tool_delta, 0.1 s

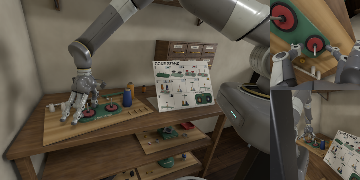R -216 337 551, 0 100 0, -31 0 -95, 74, tips 0 -50 176, 30 125 157, 0 47 178, -30 121 161. Base. Camera 1170, 2 38 93, 100 -5 0

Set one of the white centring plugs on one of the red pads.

R483501479500496502496t500504500i500500501m500496500r500504496 B500500500
